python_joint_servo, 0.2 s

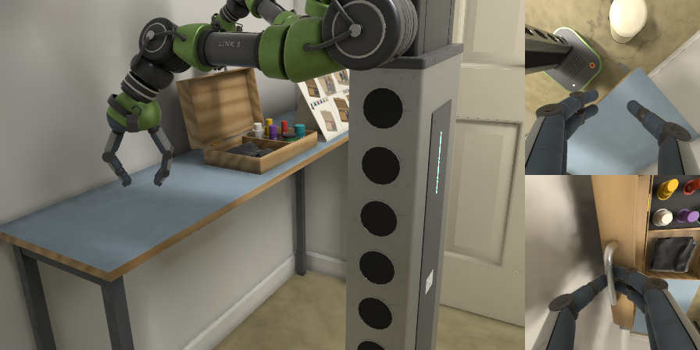R joints 25 13 101 28 -68 159, 609 -379 274, 22 15 -96, -97 2 -22, 4, tips 0 -13 146, 12 7 147, -12 9 147. L joints 3 -40 132 -26 -61 -137, 269 273 163, 0 0 -100, 76 65 0, 40, tips 0 29 146, 12 -28 147, -12 -27 147. Torso joints 780. Base. Camera -374 834 443, 53 -78 -33, -83 -55 -4
right.servo_j([0.436, 0.234, 1.766, 0.485, -1.190, 2.775])
right.gripper.move(0.004)
right.move_thumb(0.000, -0.013, 0.146)
right.move_index(0.012, 0.007, 0.147)
right.move_middle(-0.012, 0.009, 0.147)
left.servo_j([0.057, -0.694, 2.306, -0.453, -1.064, -2.384])
left.gripper.move(0.040)
left.move_thumb(0.000, 0.029, 0.146)
left.move_index(0.012, -0.028, 0.147)
left.move_middle(-0.012, -0.027, 0.147)
torso.move(0.780)
base.move(0.000, 0.000, 0.000)

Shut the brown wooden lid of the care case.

right.servo_j([0.436, 0.234, 1.767, 0.485, -1.191, 2.775])
right.gripper.move(0.000)
right.move_thumb(0.000, 0.002, 0.140)
right.move_index(0.012, -0.002, 0.142)
right.move_middle(-0.012, -0.004, 0.142)
left.servo_j([0.057, -0.694, 2.307, -0.453, -1.063, -2.384])
left.gripper.move(0.039)
